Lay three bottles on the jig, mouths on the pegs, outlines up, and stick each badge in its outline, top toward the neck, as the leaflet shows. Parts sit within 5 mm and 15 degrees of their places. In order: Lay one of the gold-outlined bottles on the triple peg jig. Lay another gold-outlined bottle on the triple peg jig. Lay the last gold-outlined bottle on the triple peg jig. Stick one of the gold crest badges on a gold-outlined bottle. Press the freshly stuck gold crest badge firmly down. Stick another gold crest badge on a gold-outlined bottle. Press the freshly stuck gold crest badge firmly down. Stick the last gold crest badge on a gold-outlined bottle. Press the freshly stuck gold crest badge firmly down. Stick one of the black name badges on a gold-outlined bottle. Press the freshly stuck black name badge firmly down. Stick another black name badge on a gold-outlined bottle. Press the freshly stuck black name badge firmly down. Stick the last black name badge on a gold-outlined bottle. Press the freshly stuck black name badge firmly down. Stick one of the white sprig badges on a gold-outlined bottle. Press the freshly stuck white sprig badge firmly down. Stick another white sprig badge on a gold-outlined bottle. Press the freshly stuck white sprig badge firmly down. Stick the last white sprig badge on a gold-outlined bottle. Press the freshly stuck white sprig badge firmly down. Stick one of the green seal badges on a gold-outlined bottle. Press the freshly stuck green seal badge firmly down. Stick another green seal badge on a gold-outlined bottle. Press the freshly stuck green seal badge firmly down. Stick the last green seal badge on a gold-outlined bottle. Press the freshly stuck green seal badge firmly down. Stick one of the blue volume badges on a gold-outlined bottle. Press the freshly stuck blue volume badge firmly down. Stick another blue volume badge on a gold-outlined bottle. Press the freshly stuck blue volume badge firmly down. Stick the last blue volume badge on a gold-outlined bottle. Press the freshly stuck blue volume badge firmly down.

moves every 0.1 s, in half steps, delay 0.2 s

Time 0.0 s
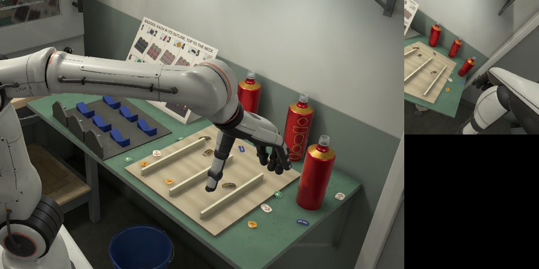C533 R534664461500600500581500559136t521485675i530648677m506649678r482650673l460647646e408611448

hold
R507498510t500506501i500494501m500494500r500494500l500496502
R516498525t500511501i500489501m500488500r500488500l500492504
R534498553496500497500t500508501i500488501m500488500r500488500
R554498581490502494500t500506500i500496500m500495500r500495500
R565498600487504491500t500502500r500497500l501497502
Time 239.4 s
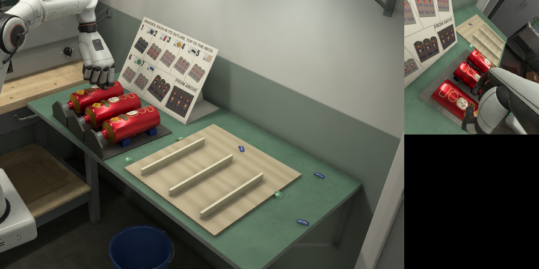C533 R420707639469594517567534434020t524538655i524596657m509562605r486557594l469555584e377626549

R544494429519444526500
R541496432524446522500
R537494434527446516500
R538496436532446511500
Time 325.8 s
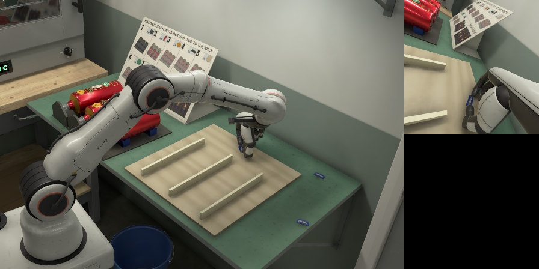C533 R554739590500600502483498599014t524541654i525590655m509561602r486557590l470556581e478642511

R497484499i501490497r500501496l501501497
R496480500t501506498i501494498m500500496r500501496l500501497
R483466506500498500500t501503499i501497499m500500496r500501496l500500497
R465440514498494501500m500501496r499501496l500501497
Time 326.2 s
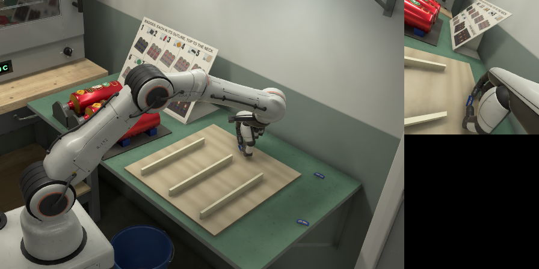C533 R554737590500600502483498599013t524541655i525590656m509561596r486558586l470557577e477641510

R441424525498492501500i500498499m500502498r499502498l500501498
R418428537500490500500l500501500
R401444542500486500500t500504499i500496499
R390454548498482501500t500505499
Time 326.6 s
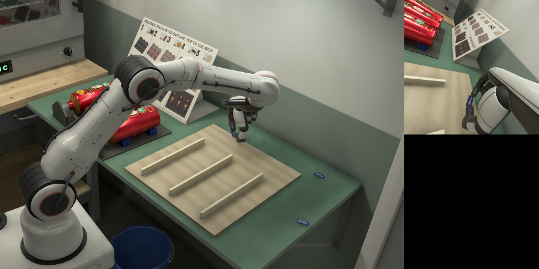C533 R544724594500600502479498598014t524541655i525590656m509562592r486559582l469559574e472635510

R386466549498482501500i501495498m500501499r500501499l500500499
R385474552498480501500m500501498r500501498
R383478551498478501500l500500498
R379482553499476503500
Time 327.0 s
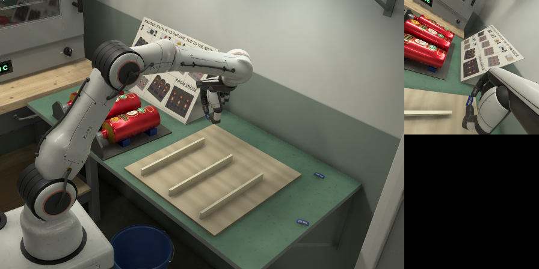C533 R520715605501600501466500594015t524541655i525590657m509563592r486560582l469559574e459627511

R383488551499478503500t500504498m500499501r500500501l501500500
R384490550499478503500l501500501
R383490551499480503500m500499502
R383490551499482503500l501499501
